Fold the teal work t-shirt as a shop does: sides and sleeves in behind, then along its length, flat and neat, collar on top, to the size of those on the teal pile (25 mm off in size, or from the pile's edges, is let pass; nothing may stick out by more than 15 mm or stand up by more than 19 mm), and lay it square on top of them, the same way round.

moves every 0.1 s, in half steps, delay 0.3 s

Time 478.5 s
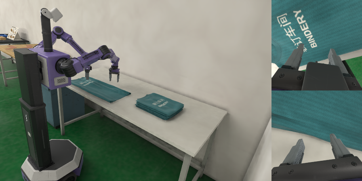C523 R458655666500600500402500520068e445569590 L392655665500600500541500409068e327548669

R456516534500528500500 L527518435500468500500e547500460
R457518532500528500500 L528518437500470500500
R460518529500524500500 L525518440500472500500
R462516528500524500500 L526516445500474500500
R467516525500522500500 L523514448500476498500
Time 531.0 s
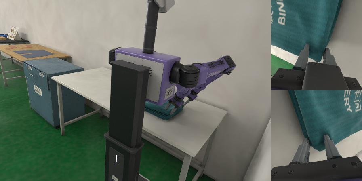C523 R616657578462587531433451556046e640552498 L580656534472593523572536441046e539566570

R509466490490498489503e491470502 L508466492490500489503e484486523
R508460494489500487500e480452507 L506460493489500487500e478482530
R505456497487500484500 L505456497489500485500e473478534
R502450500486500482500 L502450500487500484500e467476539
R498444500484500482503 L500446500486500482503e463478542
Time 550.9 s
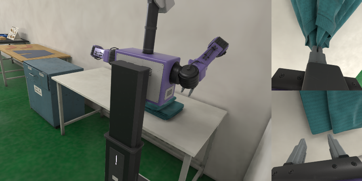C523 R618636576484598513425480562057e626529504 L500647633499600500437500423003e433569588

L484506513
L487504511
hold
L495502503
hold
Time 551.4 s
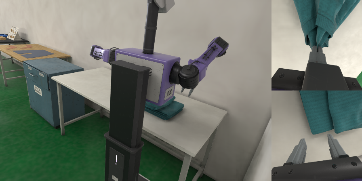C523 R618636576485598513425480562057e626529504 L497648636499600500437500423003e433569587

hold
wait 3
R504500493500494500500 L500500500500500498500
R507500487500488498500 L500500502503500497500
R511500480500480498500 L500502502505500495500
R512498476501476496500 L500504502505500495500
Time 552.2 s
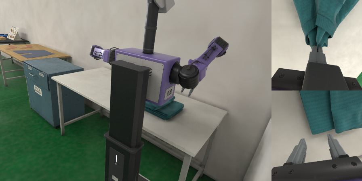C523 R618636576484598513424480562057e626529504 L496649636500600500437500423003e432569587

R513498472501474496500 L500504502505500495500
R516500469499472496500 L499504504508500494500
R517500467499468496500 L499506504508500494500
R519500464499466496500 L497506503508500492500
R520500462501464494500 L499506504508500492500
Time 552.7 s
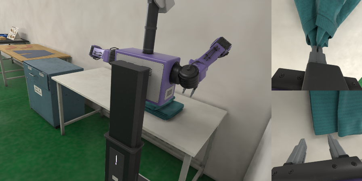C523 R620636571485598511415481549057e629529500 L496649637503600504437505423003e431569586

R521500458501462494500 L499504506510500492500
R523500458501460494500 L499506506511500490500
R523500456500458494500 L497506505511500490500
R526500455500456494500 L499506504511500490500
R526500453500454494500e524506461 L499506504511500490500
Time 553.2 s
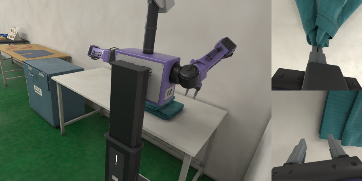C523 R625636563486599508404484525057e633528494 L496651638508599510437513423003e428569584

R526500453500454494500e525506457 L499508506513500491500
R527500451500454494500 L499508506513500491500
R527500451500454494500 L497508505513500491500
R527500451500454492500 L497506505511500488500
R524500453500454492500 L497506505511500488500
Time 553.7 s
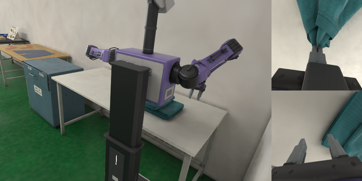C523 R630636554488599504401489493057e637529486 L495652639515597518438523425003e425568581

R526498453500454492500 L497506505511500490500
R524500453500454494500 L499508504511500490500
R526500455500456494500e518510453 L499508504511500490500
R525500457500458494500 L499506504511500490500
R525500459500460494500 L497506505510500492500
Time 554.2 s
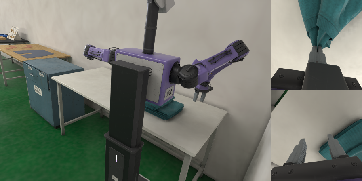C523 R635636544493600501408494460057e641529477 L495654640522594525440533427003e423568578

R522500460500462494500 L499504504510500492500
R520500462501462496500 L499504504510500492500
R519500466501466496500 L499504504508500492500
R519500468501468496500 L497504503508500492500
R518500469499470496500 L497504503508500494500
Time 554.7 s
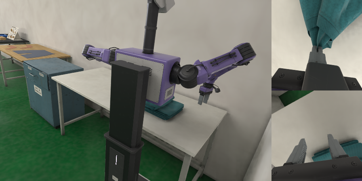C523 R640636535497600500424498436057e644531467 L495655641528591532443542430003e421568576

R515500473499472496500 L497504503508500494500
R514498477499476496500 L499504504
R511500480501480496500 L499504504505498495500
R508500485e503510478
hold
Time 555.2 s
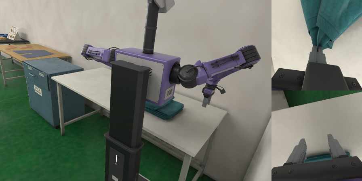C523 R644636529499600500439500421057e645533460 L494656641532588536445548432003e420567575

R500500498500498500500
R500500500
hold
hold
L498500500
B500500499
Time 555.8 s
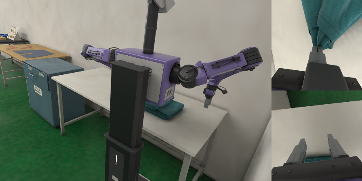C523 R645636527500600500444500417057e645534457 L494656642533587538446550432003e420568574

R500500498 B499500498
R501500496 L498500501 B499500496
R501500494 L496498501 B499500495
R502500492 L493498502 B499500494
R502500492500502500500 L493498502500498500500 B498500493
L489500503 B498500492
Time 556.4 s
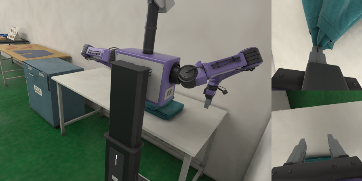C523 R645636525500600500443500418057e645534455 L495656642533587537445550433003e420567575

R501498494 L487500503500496500500 B498500491
R501498494 L483500502500496500500 B497500490
R503500495 L481500501500496500500 B497500489
R501500494500502500500 L479500501500496500500 B497500488
R501500494 L477500502500494500500 B497500487
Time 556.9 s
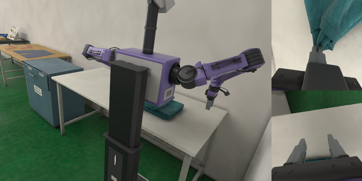C523 R646636519500600500440500420057e643534449 L497656642534587537444550433003e422567576

R501500494 L474500504500494500500 B496500486
R501500494 L470500503500494500500 B496500485
R501500494 L468498502500494500500 B496500484
R501500494498502500500 L467498502500492500500 B496500483
R501500494 L464500503500492500500 B495500483
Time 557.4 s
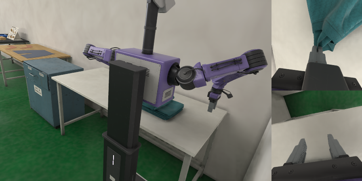C523 R647636510500600500435500424057e640534440 L499656642534587536444550434003e424566577

R501500494 L464500503502492500500e487490486 B495500482
L460500504502492500500e487488486 B495500481
R501500494 L460500504500492500500e485488484 B495500480
R501500494 L458500504500490500500e486490480 B494500479
R501500494500502500500 L455500505500490500500e488490481 B494500478
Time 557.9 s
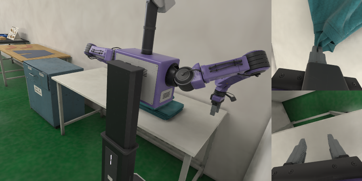C523 R647636499501600499430500429057e636534430 L501656642534587536443550435003e426565578

L451498504500490500500 B494500478
L450500504500490500500 B494500478
R500500498 L447500505500490500500 B494500477
R499500496 L447500505500488500500 B494500476
L447500505500488500500 B494500476
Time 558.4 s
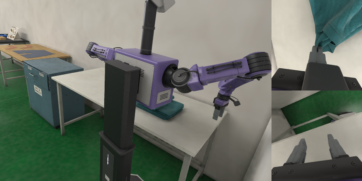C523 R647636485500600499424500435057e629534418 L503656642535587536442550435003e429563578

L445500505500488500500 B494500476
R500500498 L443500504500488500500 B493500475
R500500498 L443500506500488500500 B493500475
L443498506500488500500 B493500475
L441498506502488500500 B494500475
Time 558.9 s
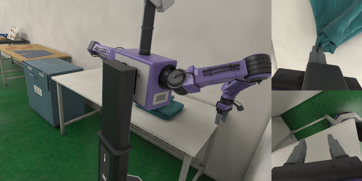C523 R644636470500600499418500442057e621534405 L504656642535587535442550436003e432560579

R500500498500502500500 L441500506502488500500 B493500474
R500500498 L441500506500488500500 B493500474
L439500505500488500500 B493500474
L437500505500488500500 B494500474
L437500505500488500500 B493500474
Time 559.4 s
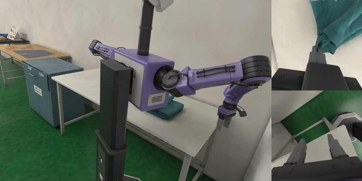C523 R641636455500600499413500451057e611535392 L505656642535587535441550436003e435558579

L438500507500486500500 B493500475
L438500507500486500500 B493500475
L437500505500486500500 B494500475
L439500505500488500500 B493500475
L441500506500488500500 B493500475
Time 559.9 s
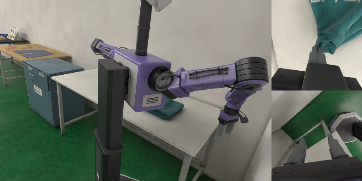C523 R635636441500600499408500460057e600535381 L506656642535587535441550436003e438556579

L441500506500488500500 B494500475
R500500502 L441500506500488500500 B494500476
R501500502500498500500 L441500506500488500500 B494500477
R501500504 L441500506500488500500 B494500477
L441498506500488500500 B494500478
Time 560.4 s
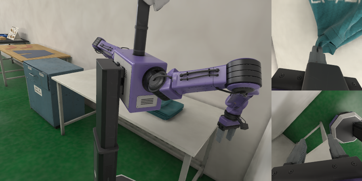C523 R629636428500600499405500468057e588534371 L506656642535587535441550436003e441553578

L443500504500488500500 B494500479
R501500502 L443500504502488500500 B494500479
L447500505500488500500 B494500479
R501500502 L447500505500490500500 B495500480
R501500504 L449500506500490500500 B495500481
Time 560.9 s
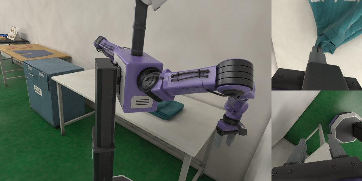C523 R623636417500600499403500475057e577534364 L505656641535587535441550436003e444551578

L449500506500490500500 B495500482
R501500504500498500500 L451500504500490500500 B495500483
R501498504 L453500505500492500500 B496500483
R503498505 L456500503500492500500 B496500484
R503500505 L460500504500492500500 B496500485
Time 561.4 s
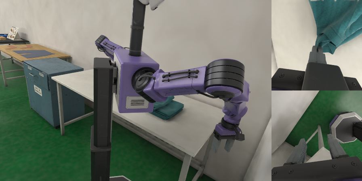C523 R617636408500600499402500482057e568534359 L505656642535587535442550436003e447549577

R503500505 L460498504500492500500 B496500487
R503500505500498500500 L460498502500492500500 B497500488
R503500505 L462500503500492500500 B497500489
R503500505 L467500502502492500500 B497500489
L470500503 B497500490
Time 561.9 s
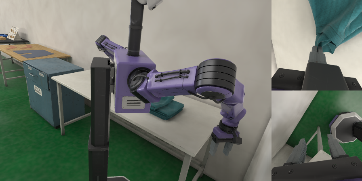C523 R612636403500600499401500486057e561534355 L503656642535587535442550435003e447549576

R501500504 L472500503500494500500 B498500491
R503500505 L472500503500494500500 B498500493
R503500505500498500500 L475500502 B498500494
R505500505 L477500500500496500500 B499500495
R503500505 L481500501 B499500496
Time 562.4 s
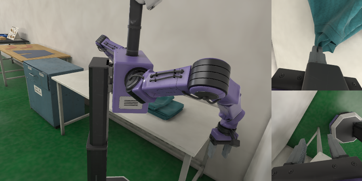C523 R609636399500600499401500489057e557534354 L502656642534587536443550435003e448549574

R503500505 L485500500500496500500 B499500497
R503500505500498500500 L487500501
R502500507 L487500501
L489500501
R503500505
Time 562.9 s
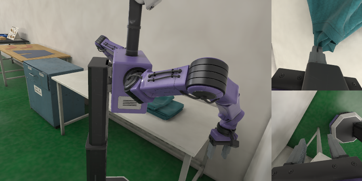C523 R608636399500600499401500489057e556533353 L500656642534587537444550434003e447549573

L494500499500498500500
hold
hold
hold
hold
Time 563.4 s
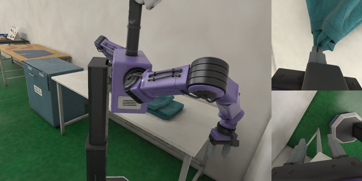C523 R609636399500600499401500489057e556533354 L498656642533587537444550434003e446549572

hold
L498506500497500503500
L495510497494500507500e516492517
L493518496489502510500e525488525
L491522494486502513500e530488530
L491528494486502515500
L491530494483502516500
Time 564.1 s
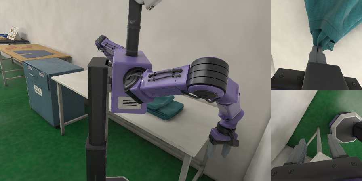C523 R609636399500600499401500489057e556533354 L497658641531589534443546432003e448548574

L489532493483502518500
L489532493481502518500
L489534493483500516500
L490532491483500516500
L490530491484500515500
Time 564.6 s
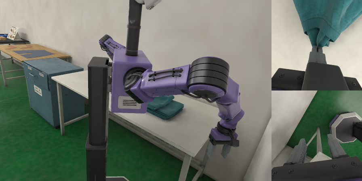C523 R609636399500600499401500489057e557533354 L495664640521595523437531429003e454549581

L491526494486500513500
L493522496489500510500
L495518497492500508515
L496512499495500505513
hold
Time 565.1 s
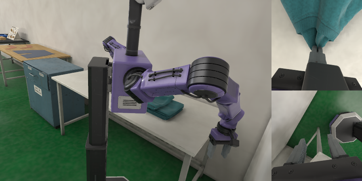C523 R609636399500600499401500489057e557533354 L494670639511598513435517426003e459551586

hold
L500500500500500500512
L500498500
L500496500500500500515
L500490500
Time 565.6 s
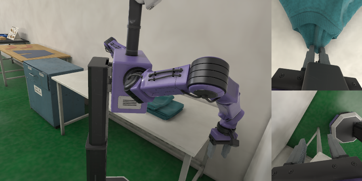C523 R609636400500600499401500489057e557533354 L493672638509599511434514426021e461552587

L500482498500500500506
L501470496
L501460494
L502452490
L505444487500500500504
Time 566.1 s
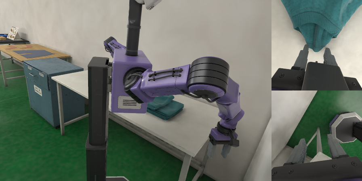C523 R609636400500600499401500489057e557533354 L493669638510599511435514426042e460551586

L509436480
L515426473
L519418466
L522414462
L516436471
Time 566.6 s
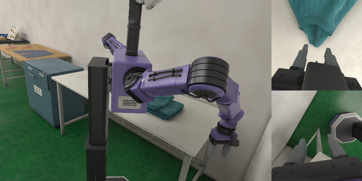C523 R609636400500600499401500489057e557533354 L495657635509599511435514426046e457542581

hold
hold
hold
hold
hold
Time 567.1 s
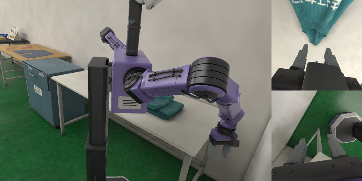C523 R609636399500600499401500489057e557533354 L497646630509599511434514426046e455534575

L512496486498502501500
L523492475497504503500
L534488465497506503500
L537488460497508503500
L542486455495508503500e511484499
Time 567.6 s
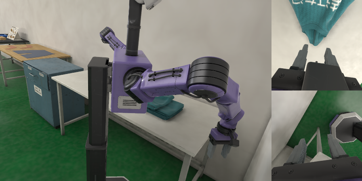C523 R609636399500600499401500489057e557533354 L499645629509599510434513426046e456534575

L546484450495508505500e513484499
L551482445495510505500
L554482441495510505500
L557482438495512505500
L562482435495512505500
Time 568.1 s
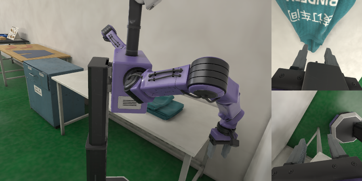C523 R609636399500600499401500489057e556533354 L508642619506600507429509430046e458530575

L565482432495512505500
L568482428495512505500
L569484424495512505500
L571486421495514505500
L576488420495514503500
